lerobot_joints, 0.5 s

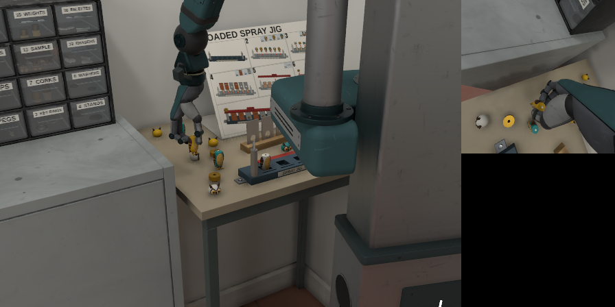R joints -42 46 107 25 -4, 382 303 81, -39 -41 -83, 58 59 -56, 9, tips 17 51 119, 23 74 99, 4 75 105. Torso joints 720. Base. Camera -708 412 551, 90 -15 -42, -17 -98 -2
{"j1.pos": -41.6, "j2.pos": 45.5, "j3.pos": 106.9, "j4.pos": 24.8, "j5.pos": -4.3, "grip.pos": 10, "thumb_x.pos": 17.3, "thumb_y.pos": 50.7, "thumb_z.pos": 118.7, "index_x.pos": 23.5, "index_y.pos": 74.3, "index_z.pos": 99.0, "middle_x.pos": 4.5, "middle_y.pos": 75.5, "middle_z.pos": 105.2, "t1.pos": 720.0, "forward.pos": 0.0, "left.pos": 0.0, "turn_left.pos": 0.0}

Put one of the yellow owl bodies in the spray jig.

{"j1.pos": -31.1, "j2.pos": 32.9, "j3.pos": 130.8, "j4.pos": 8.5, "j5.pos": -13.5, "grip.pos": 0, "thumb_x.pos": 16.4, "thumb_y.pos": 59.0, "thumb_z.pos": 114.0, "index_x.pos": 23.4, "index_y.pos": 74.1, "index_z.pos": 99.0, "middle_x.pos": 4.7, "middle_y.pos": 73.6, "middle_z.pos": 104.9, "t1.pos": 719.9, "forward.pos": 0.0, "left.pos": 0.0, "turn_left.pos": 0.0}
